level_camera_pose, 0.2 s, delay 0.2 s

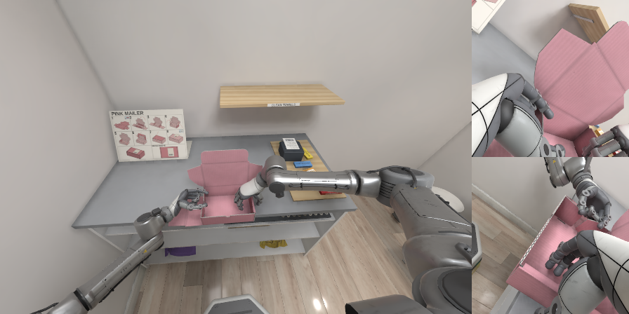R 64 635 374, 12 99 0, -99 12 -8, 58, tips 13 15 134, 25 91 136, 6 88 135, -11 88 131. L -137 607 388, 99 14 7, 7 -2 -100, 25, tips 14 -22 134, 18 -81 136, 7 -47 79, -11 -44 70. Base. Head -7 42. Camera 681, 0 68 74, 100 0 0
R516659344512599500401512492058t500500500i500500500m500500500r500500500 L466652347599514507507498400025t500500500i500500500m500500500r500500500 B500500500 E500500

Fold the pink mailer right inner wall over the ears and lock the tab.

R516654344481598498402481492056i500497500m500499500r500501500 L466652347599514507507498400028t499502500i499499500r500500499 E501500
